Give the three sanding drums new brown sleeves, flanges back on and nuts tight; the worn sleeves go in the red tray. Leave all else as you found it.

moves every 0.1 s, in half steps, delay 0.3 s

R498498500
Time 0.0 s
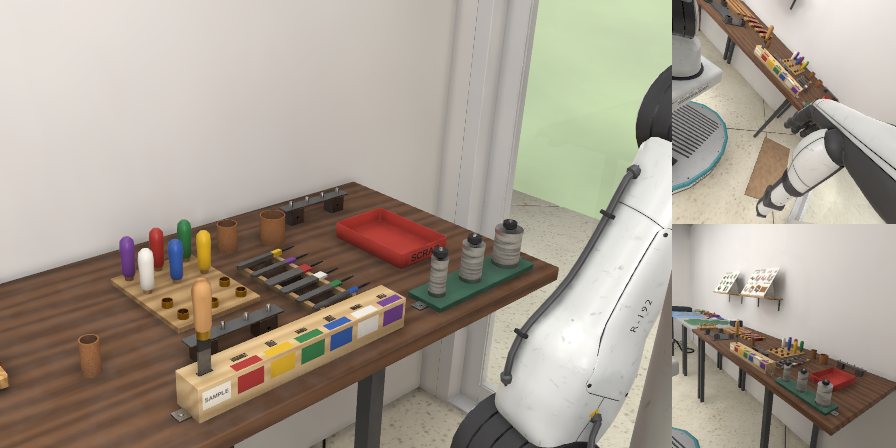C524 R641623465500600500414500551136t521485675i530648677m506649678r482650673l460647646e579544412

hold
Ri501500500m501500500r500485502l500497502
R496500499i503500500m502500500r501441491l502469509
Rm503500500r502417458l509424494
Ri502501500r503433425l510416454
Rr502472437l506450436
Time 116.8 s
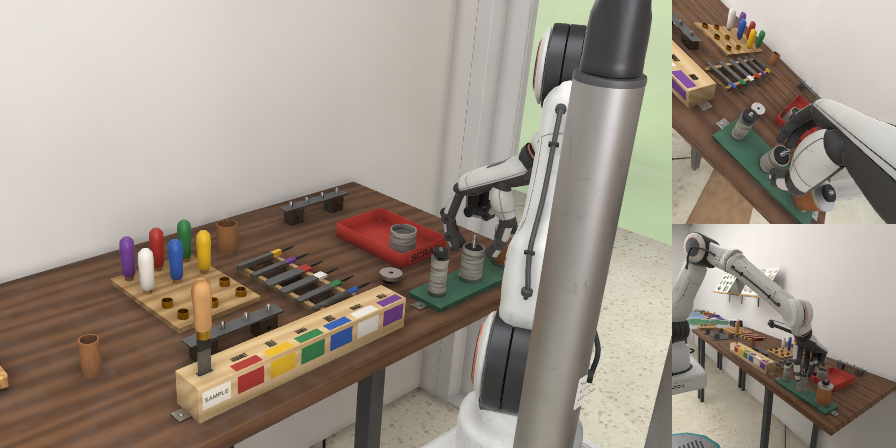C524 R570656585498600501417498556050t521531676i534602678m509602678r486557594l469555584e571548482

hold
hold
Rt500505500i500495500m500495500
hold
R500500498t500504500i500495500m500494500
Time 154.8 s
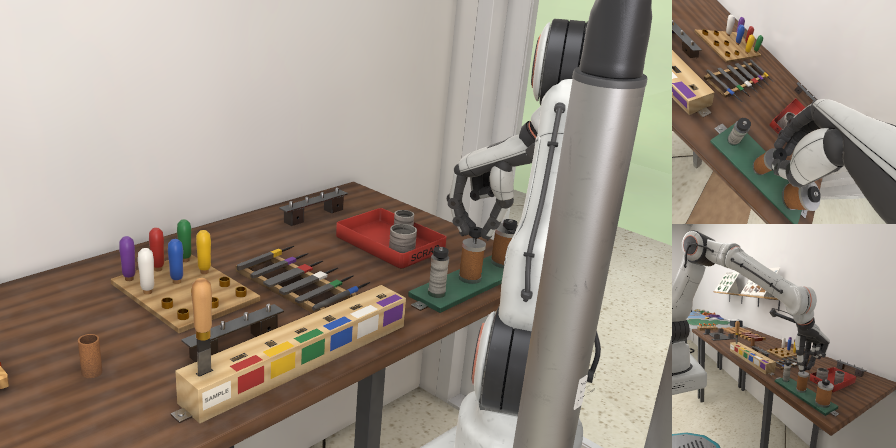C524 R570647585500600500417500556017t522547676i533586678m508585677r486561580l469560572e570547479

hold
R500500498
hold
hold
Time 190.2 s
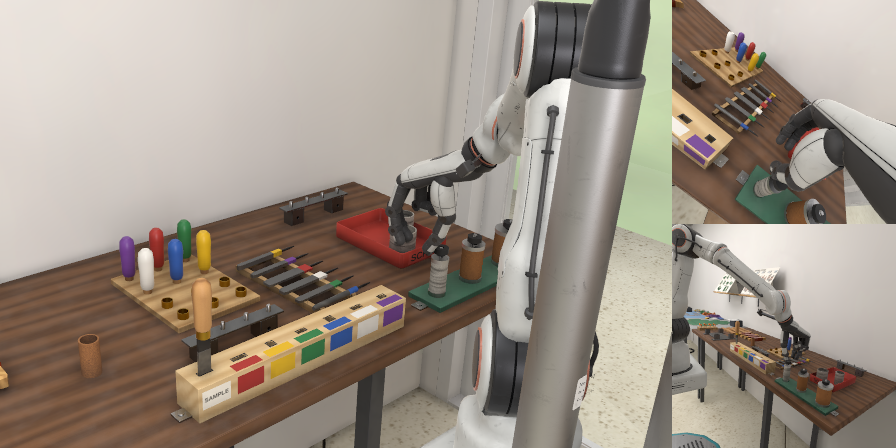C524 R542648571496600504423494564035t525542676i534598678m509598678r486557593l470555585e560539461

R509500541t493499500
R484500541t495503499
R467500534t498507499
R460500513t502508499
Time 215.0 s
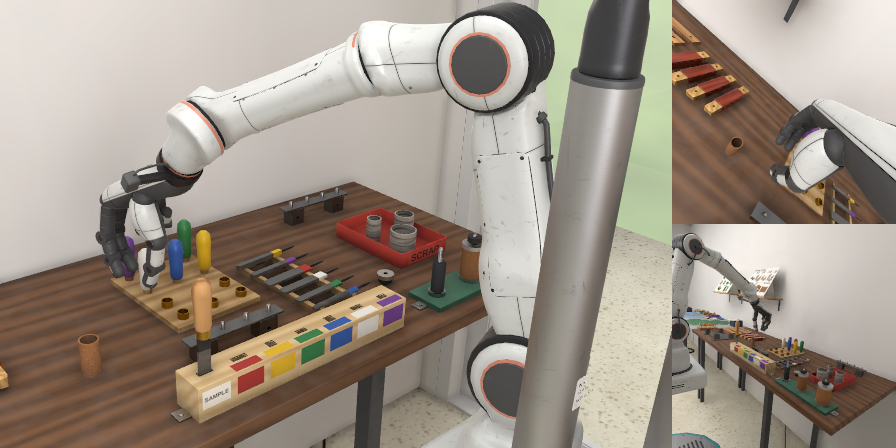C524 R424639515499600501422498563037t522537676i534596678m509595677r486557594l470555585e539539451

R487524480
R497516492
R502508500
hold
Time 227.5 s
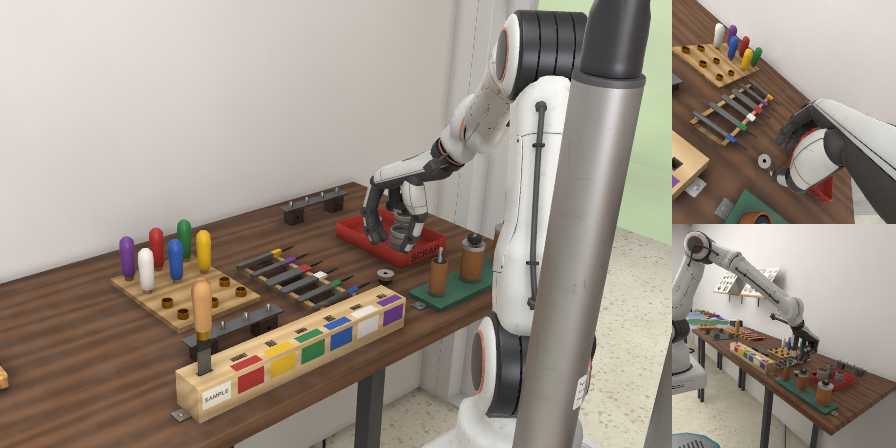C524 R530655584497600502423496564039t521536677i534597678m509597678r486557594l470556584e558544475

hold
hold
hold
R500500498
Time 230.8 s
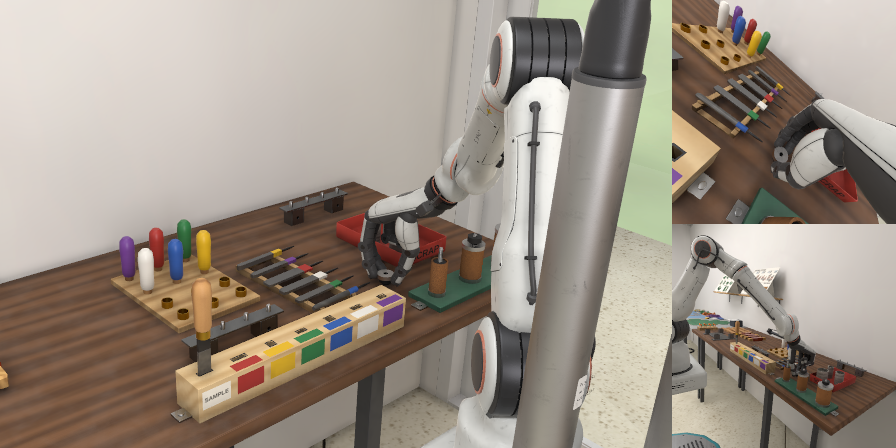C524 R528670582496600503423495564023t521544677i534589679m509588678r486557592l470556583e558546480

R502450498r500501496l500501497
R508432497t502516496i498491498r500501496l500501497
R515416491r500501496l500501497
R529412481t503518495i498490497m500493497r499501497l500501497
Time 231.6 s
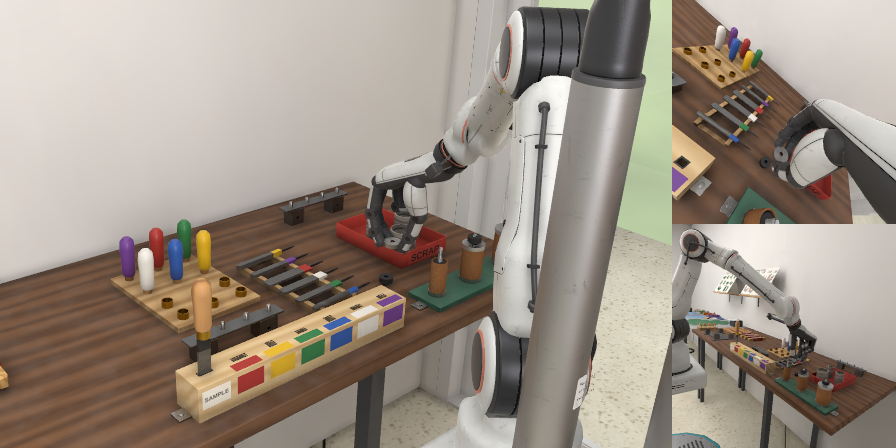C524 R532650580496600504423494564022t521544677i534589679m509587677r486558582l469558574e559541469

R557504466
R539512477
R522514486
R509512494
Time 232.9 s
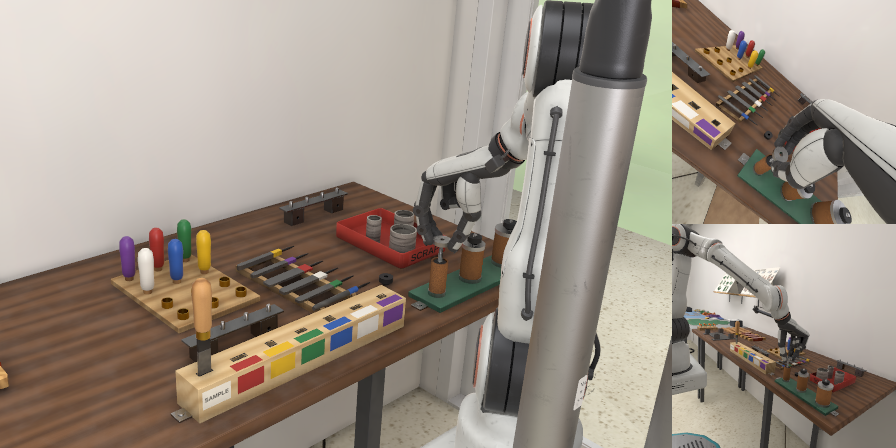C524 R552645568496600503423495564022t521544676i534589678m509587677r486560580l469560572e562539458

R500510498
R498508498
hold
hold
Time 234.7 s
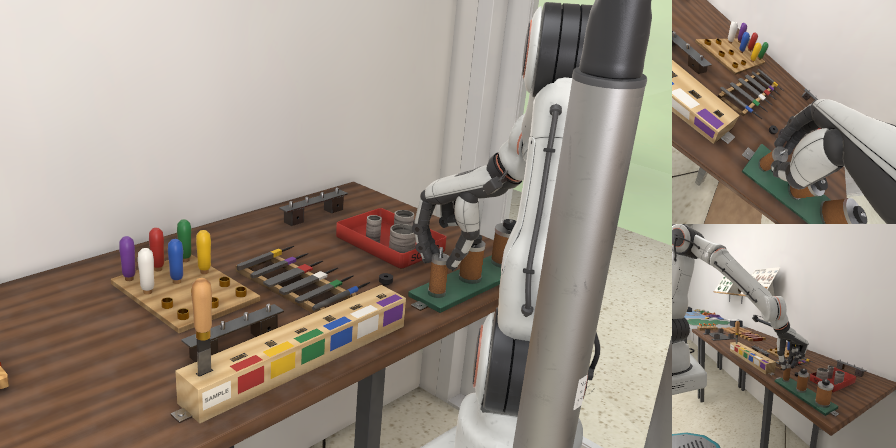C524 R552654569496600503423495564022t521544676i534589678m509587677r486560580l469560572e563540463

Rt501510498i499494499m500496499
R500500500500498500500t500499500i500499500m500499500
R500498500i500501500m500501500
R500496498500500500500t500499500i500502500m500502500
R500490498t500499500i500502500m500502500
R500480498t500498500i500503500m500503500
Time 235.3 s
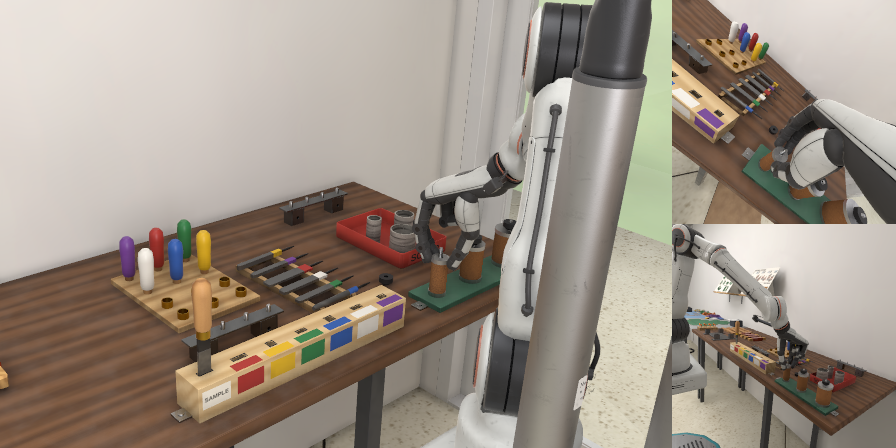C524 R552654569496600503423495563025t521543677i534590679m509588678r486560580l469560572e563540463

R500470500t500495500i500505500m500506500r500500504l501498504
R496462501i500504500r500498505l500498504
R485458509r500496506l501497508
R471458519498500498500r500498507l500499505
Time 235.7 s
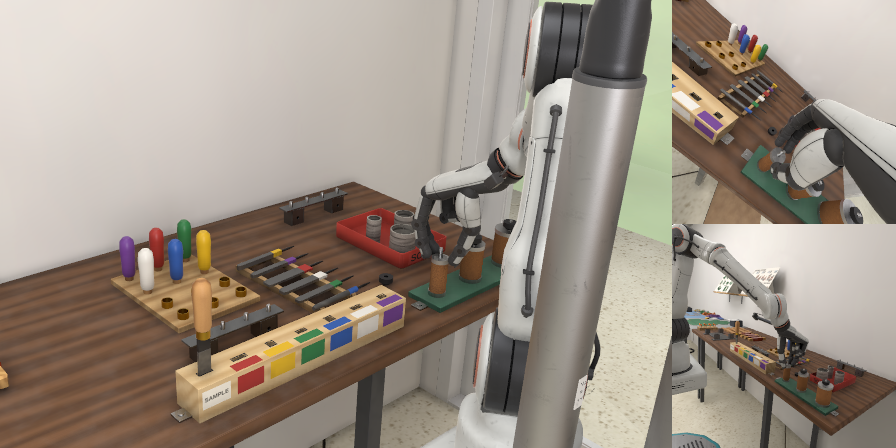C524 R552651568496600503423495564030t521541677i534593678m509591678r486560580l469559572e562540462

R449472533r500499506l500500504
R432486544497500496500r500501505l501500502
R430508544497500496500r500500503l501500502
R437528539497500496500r500500503l501500502
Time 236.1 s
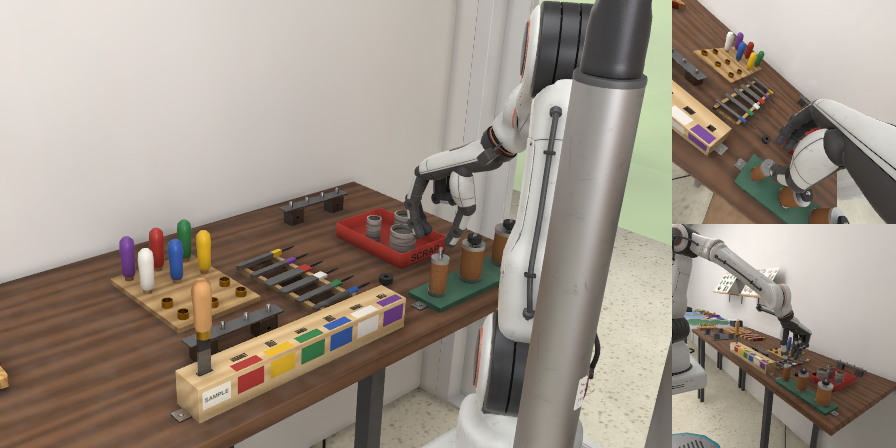C524 R548643572497600503423496564037t521537677i534596679m509595678r486557589l469556580e561539460

R454548528l500500502
R469560519l500499502
R486558510
R496548503
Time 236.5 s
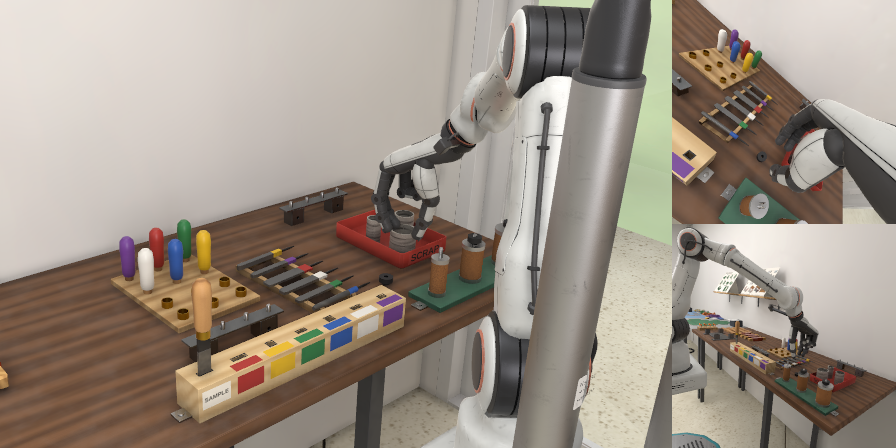C524 R534646581500600499423501564037t521537677i534596679m509595678r486557593l470556583e559541468

R500532498l501500500
R500518498
R500508498
hold
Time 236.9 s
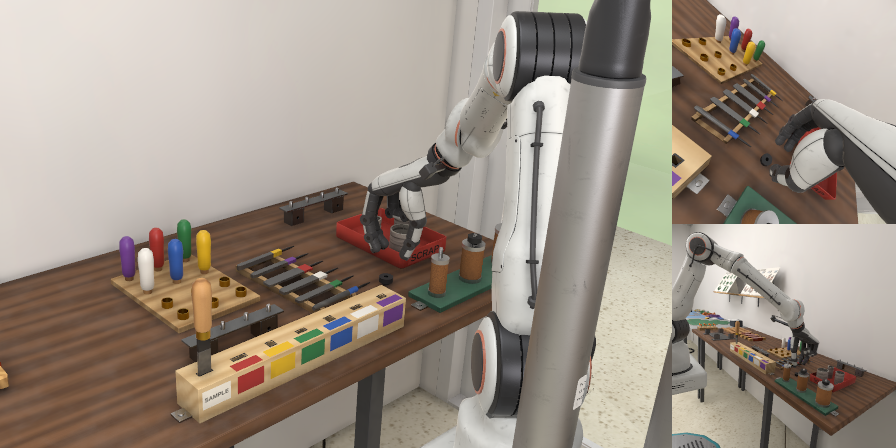C524 R530658583500600499423500564037t521537677i534596679m509595678r486557594l469555585e558544475

hold
hold
hold
R500506498t500501500i500498500
R498518498t501506499i499496499m500497499r500500499l500500499
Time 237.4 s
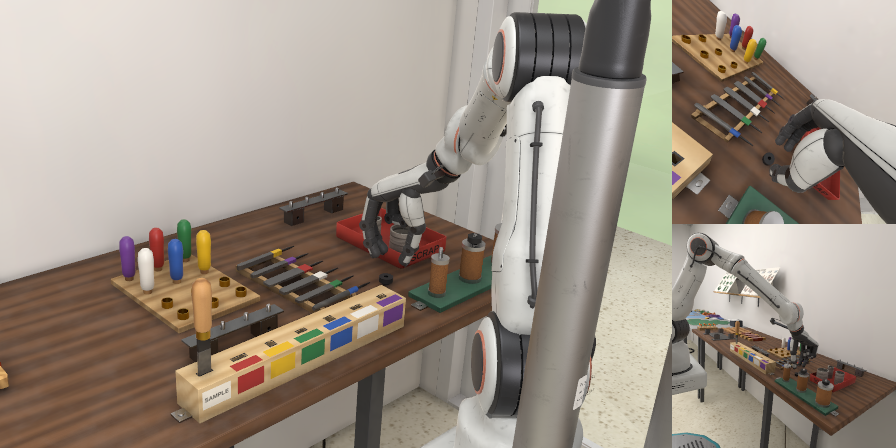C524 R530659583500600500423500564037t521537677i534596679m509595678r486557594l470556584e558544476

R495532497t500502500i500498500m500498500l500500501
R493540495500500498500
R493538495l500500501
R498530498
R502520500
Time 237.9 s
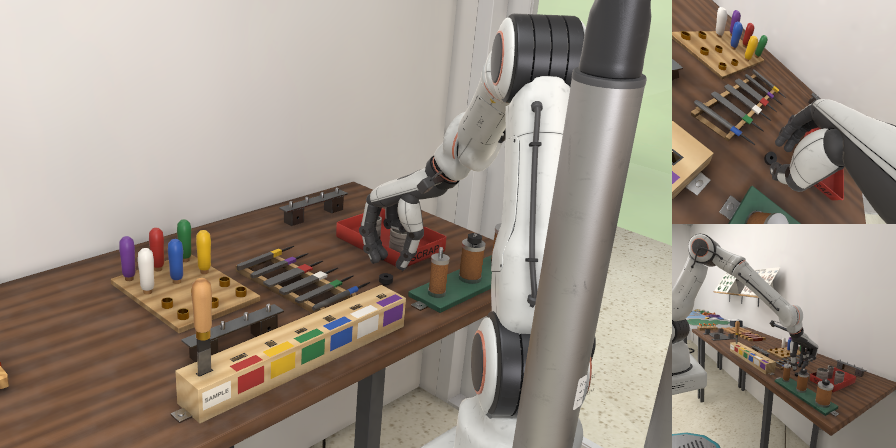C524 R530663583500600500423500564031t522541676i533593678m509593678r486557594l470556584e558545478

R502514498
R500506498
hold
hold
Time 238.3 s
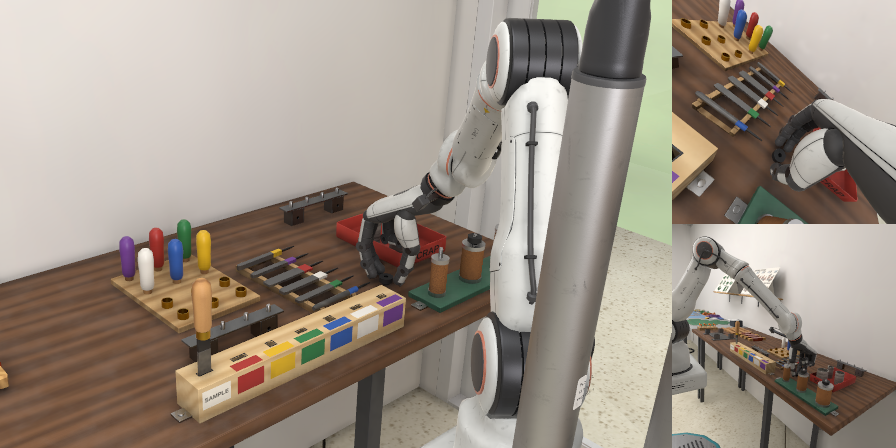C524 R529671583500600500423501564033t521539677i534594679m509593678r486557593l470556585e557547482

hold
Ri500500499
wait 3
Rt500503500i500499501m500497500
Rt500506500i500497501m500495500
Ri500496500m500495500
Rt500506500i500494500m500495500
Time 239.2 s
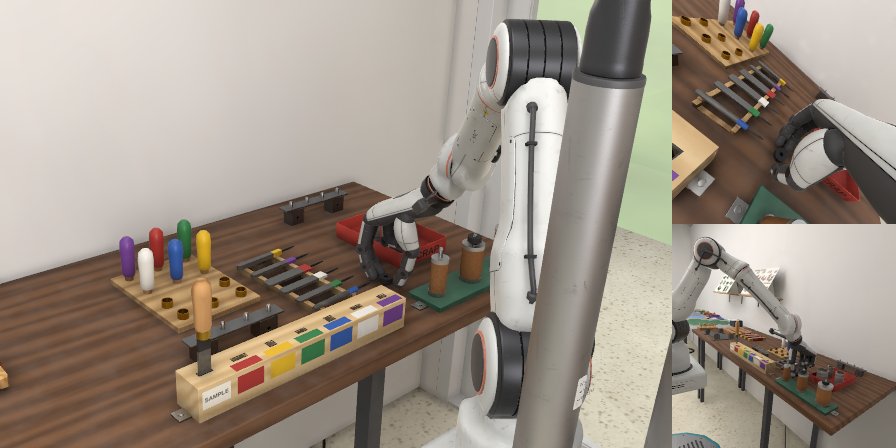C524 R529672583500600500423500564033t521539677i534594678m509593678r486557593l470556585e557547482

Rt500505500i500494500m500495500
Rt500506500i500494500m500494500
Rt500503499i500498499m500499499
Rt501508497i499497498m499497498r500500499l501500498
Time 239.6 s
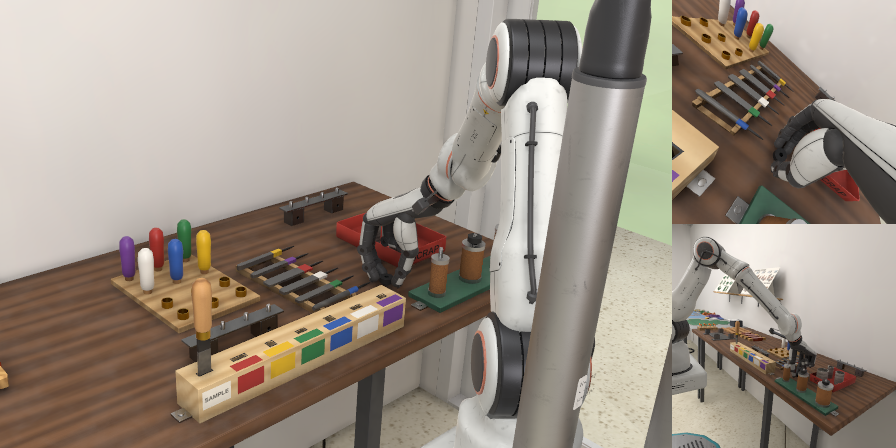C524 R529671583500600500423501564022t521544677i534588678m509587678r486557593l470556585e557547482

Rt501513496i499495498m499495497r500500496l501500496
Rt501515496i499494499m499494498r500500496
R502498498i499493498r500500496l501501496
R500488498m500494498r500500496l501501496
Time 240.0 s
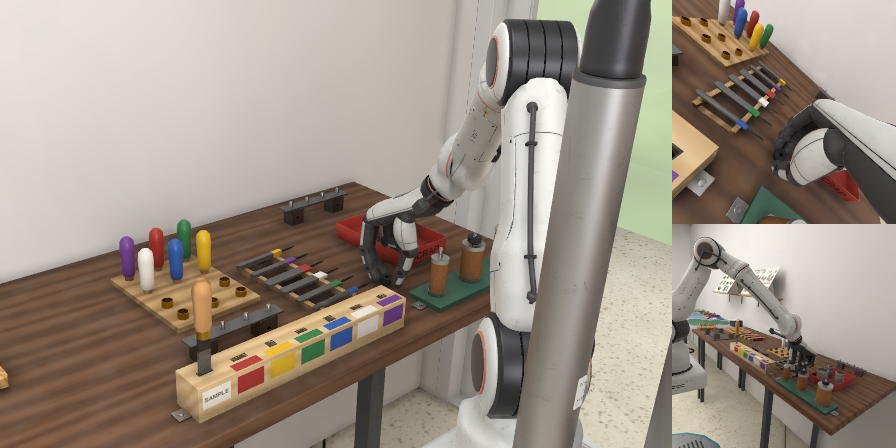C524 R529672583500600500423500564020t521545677i534586678m509586678r486557593l470556584e557547482

R500474498r500500496
R502450500r500501496l500501497
R504430497r500501496l500501497
R511410492
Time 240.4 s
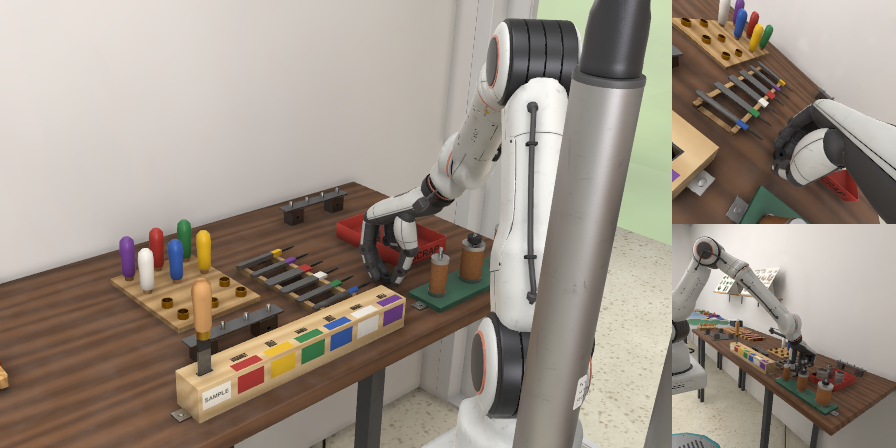C524 R529670583500600500423500564018t522546677i534586678m509585678r486557587l470557578e557547481

R520404487r499501497l500501497
R537412476
R553426465
R566452459r500502499l500501499
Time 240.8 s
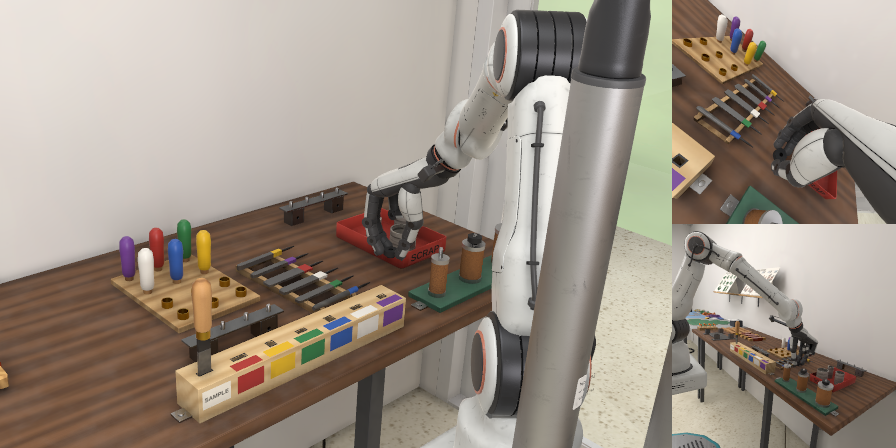C524 R531654582500600501423500564018t522546677i534586678m509585678r487557583l470558575e558543474

R570480456498500500500
R563500461
R548508470r499502499l500500499
R529514481
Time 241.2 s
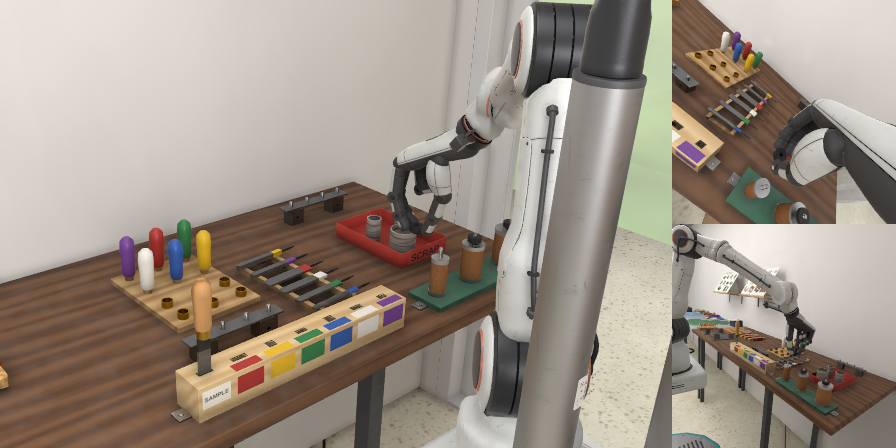C524 R542641574500600501423499564018t522546677i534586678m509585678r486559580l469559573e560540462

R514514490
R505508495
hold
hold
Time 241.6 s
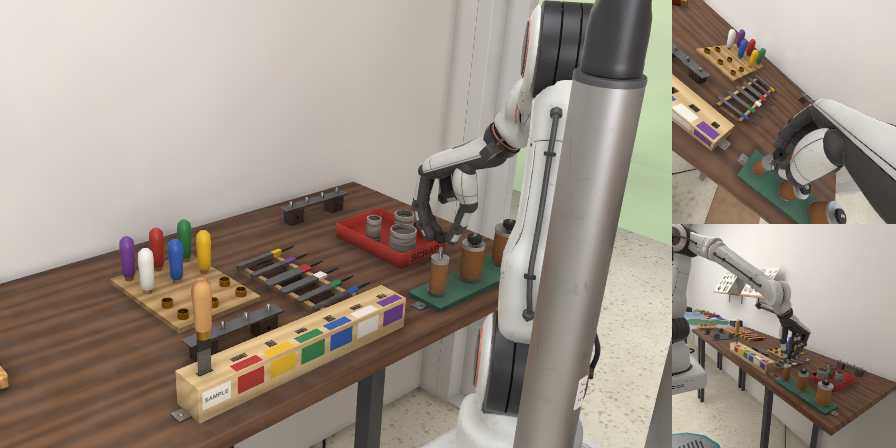C524 R551643569500600501423499564018t522546677i534586678m509585678r485561579l468559572e561539458

hold
hold
R498504500
R498508500
R498510500
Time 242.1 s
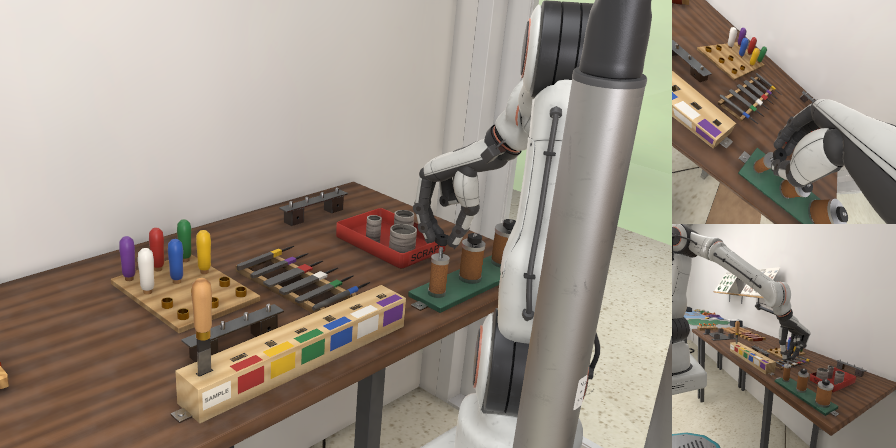C524 R552643568500600500423500564018t522546677i534586678m509585678r485561579l468559572e561539458

R500508500
R500508498
R500508498
Rt500513496i498493498
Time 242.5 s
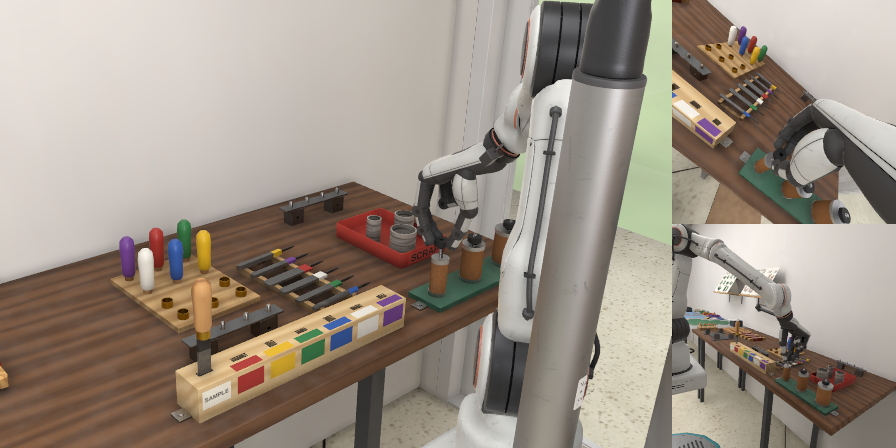C524 R551645569500600500423500564018t522546677i534586678m509585678r485561579l468559572e561539459

hold
hold
hold
hold
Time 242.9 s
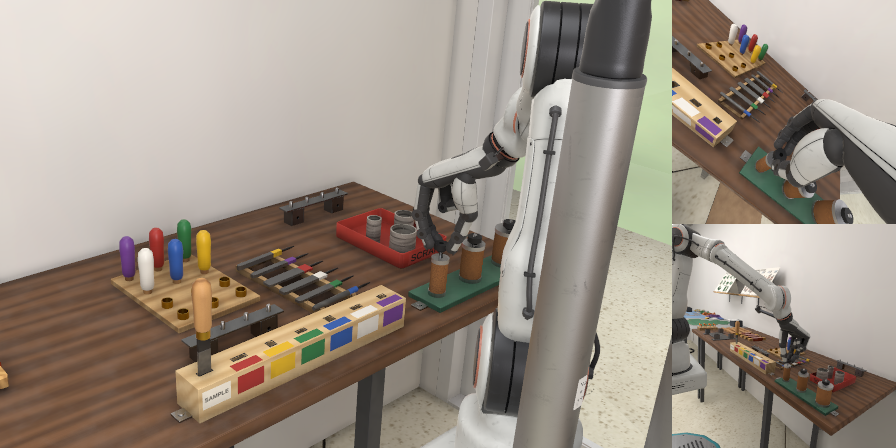C524 R551646569500600500423500564018t521546677i534586678m509585678r485561579l468559572e561539460

R500504500
R500508500
R500510498
R500508498
R500506500
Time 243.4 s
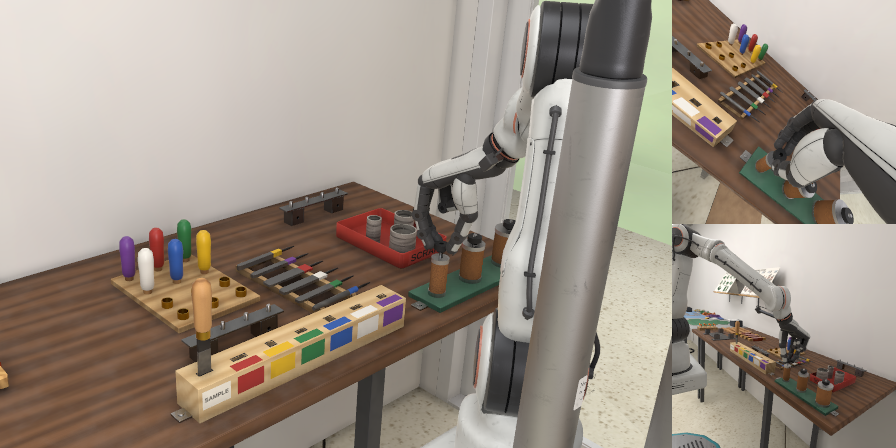C524 R551647569500600500423500564018t521546676i534586678m509585678r485561579l468559572e561539460

hold
R500500500
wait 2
R496500503502500502500t500507498i499497499m500497499
R491498506505500505500t499500500i500499500m500499500
R489496508505500507500t500500499i500502500m500502500
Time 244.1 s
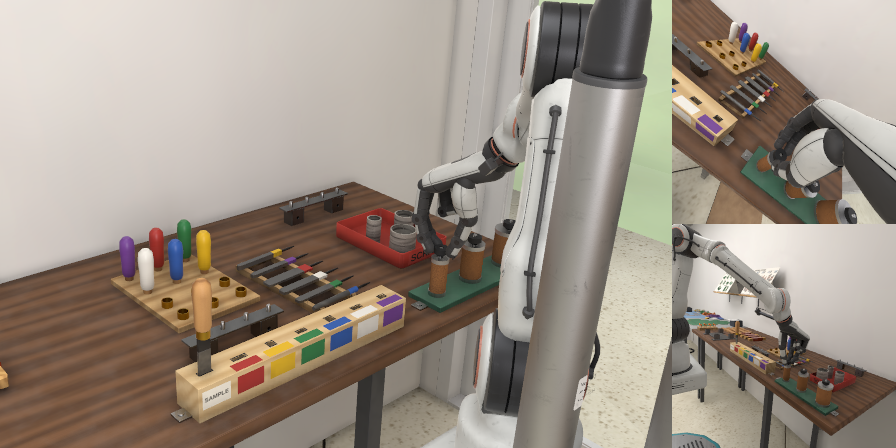C524 R551649569500600500423500564018t521546677i534586678m509585678r485561579l468559572e562539461

R485496509505500505500t500501499i500503500m500503500
R472498503503500504500t501503499i500504500m500504500
R459500499t501505499i500504500m500504500
R453500508t502504498i500508500m500509500r500497504l501498504
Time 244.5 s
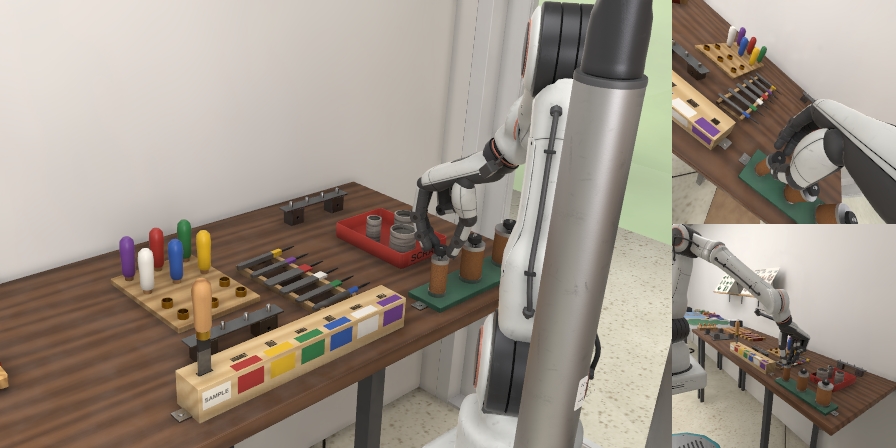C524 R550648570497600503423496564026t521538677i533586678m509585678r485561579l468559572e562539461

R457500523t501505498i500509500m500510500r501496505
R476500538t497506497r500498509l501497508
R499498543t495504498r500499506l500499505
R524500533t494502499l500499503
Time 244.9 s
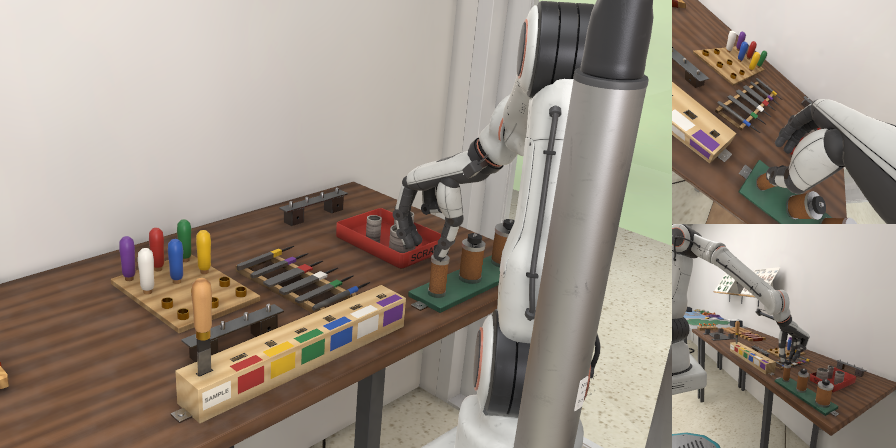C524 R542648571496600503423495564040t525532677i533594678m509593678r486559582l469558574e561539460

R537500516t494498500r500500503l501500502
R541500493t496496501r500500503l501500502
R538502473t498493502r500500503l501500502
R524502460t500490503r500500503l501500502
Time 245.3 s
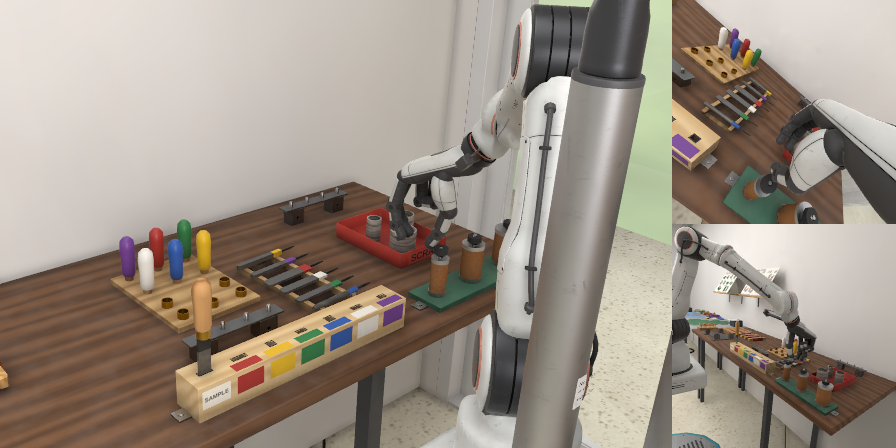C524 R543648578496600503423495564036t522541674i533598678m509598678r486557589l469556580e561541467

R505502455t504489503l501500502
R480502463t507492502
R463500482t508497501
R456498505t506501500
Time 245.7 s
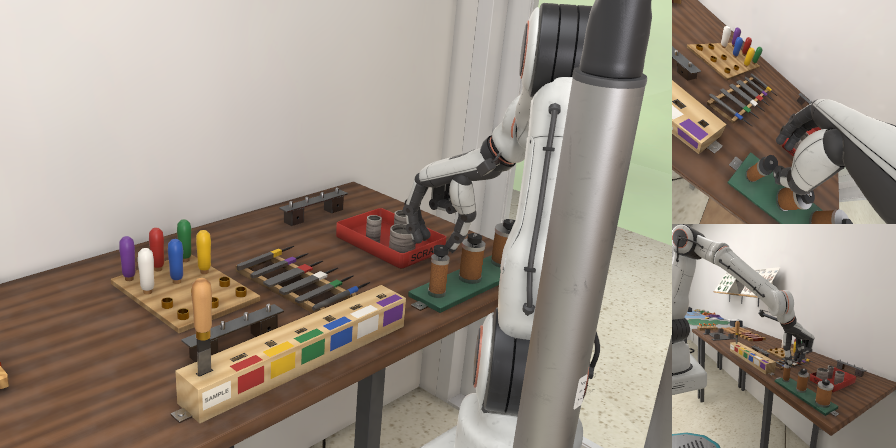C524 R549648573495600504423494564042t514535676i533598678m509598678r486557593l470556583e562540464

R461498523t504506500
R477498534t501510499
R499498541t497511499
R522500535t494509499
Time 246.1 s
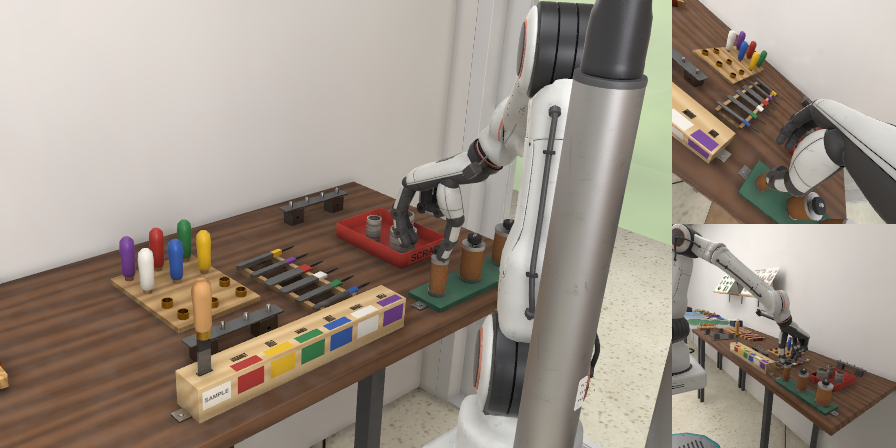C524 R542649571496600503423495564053t525524678i533598678m509598678r486557594l470556584e561539461

R540500520t491503499
R544500495t492498500
R540502473t494493501
R524502460t497489502
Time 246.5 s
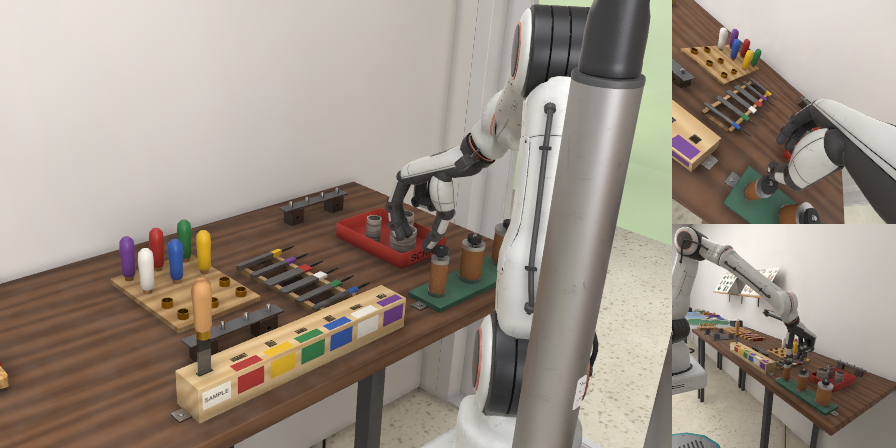C524 R542648578496600503423495564035t526542676i533598678m509598678r486557594l470556584e561541467

R506504452500500500500t502486502
R480504463t507488502
R462500480t509495501
R456498503t508501500
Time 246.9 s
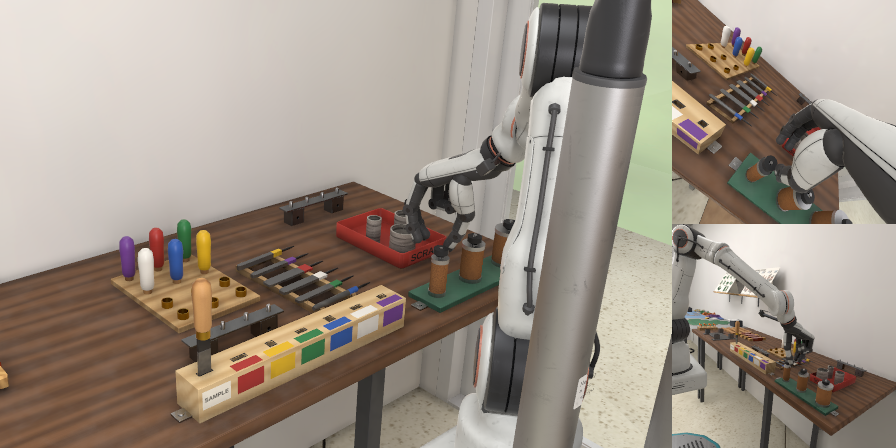C524 R549648574495600504423494564039t512538676i533598678m509598678r486557594l470556584e562540464

R461498523t505505500
R476500536t502509499
R499500541t498511499
R522498533t494509499
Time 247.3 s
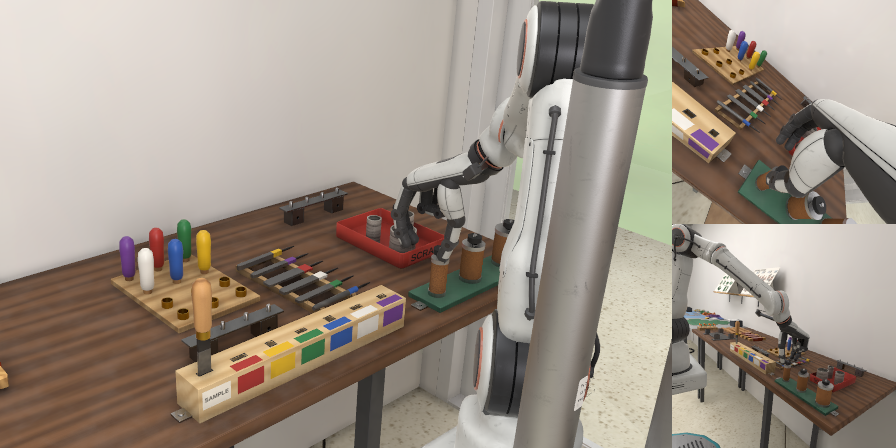C524 R542649571496600504423494564053t524524677i533598678m509598678r486557594l470556584e561539461

R540498520t491504500
R544500497t490498500
R540504473t492493501
R525502457t497489502
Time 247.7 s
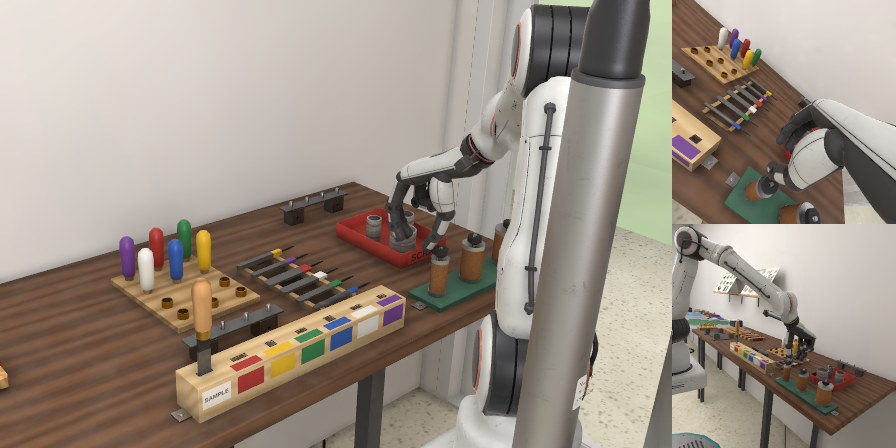C524 R542649578496600503424495564036t527541676i533598678m509598678r486557594l470556584e561541467

R506502452t502486503
R480502463t507489502
R463500482t508495501
R456500505t506501500
